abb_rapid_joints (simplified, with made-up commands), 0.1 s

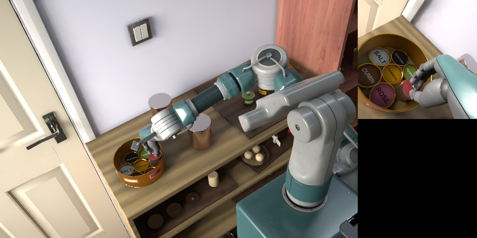R joints 103 12 -106 97 -117 68 -94, 557 120 59, 0 1 -100, 99 15 0, 8, tips 15 36 124, 24 58 125, 6 59 125, -10 42 58, -22 41 52. Torso joints 570. Base. Camera -173 320 900, 67 -28 -69, -51 -85 -14
MoveAbsJ [102.8,12.0,-105.8,97.0,-117.2,68.4,-94.1], v10, fine, tool0;
g_MoveTo 7.8;
Set_thumb [14.7,35.6,124.4];
Set_index [24.1,58.1,125.2];
Set_middle [6.3,58.8,124.9];
Set_ring [-10.4,41.8,57.8];
Set_little [-21.7,41.4,52.3];
Set_torso [569.8];
Set_base [0.0,0.0,0.0];

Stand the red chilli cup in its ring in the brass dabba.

MoveAbsJ [103.0,12.1,-105.6,97.1,-117.0,68.5,-94.2], v10, fine, tool0;
g_MoveTo 10.6;
Set_thumb [14.7,34.2,124.4];
Set_index [24.1,60.6,125.1];
Set_middle [6.3,61.3,124.8];
Set_ring [-10.6,42.0,57.7];
Set_little [-21.7,41.4,52.1];
Set_base [0.0,-0.1,0.0];
